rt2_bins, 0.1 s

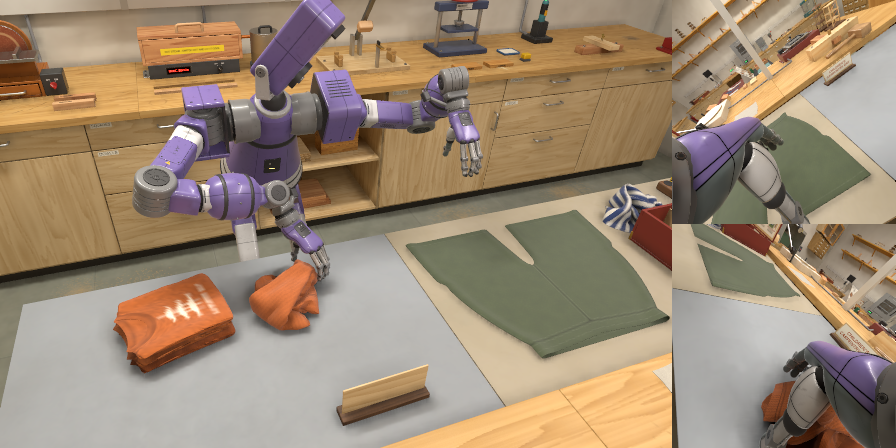R 410 11 835, 0 -1 -100, 80 60 0, 90, tips 15 -6 124, 21 99 125, 4 99 125, -12 100 122. L 369 450 1062, 0 0 -100, -100 0 0, 96, tips 15 12 123, 21 -106 124, 4 -106 125, -13 -107 122. Base. Camera 1404 -284 1721, -76 28 -58, 33 94 2

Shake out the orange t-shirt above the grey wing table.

0 128 128 127 128 128 128 16 128 128 128 128 128 128 128 128 128 128 128 128 128 128 128 128 128 128 0 128 128 128 128 128 128 128 128 128 128 128 128 128 128 128
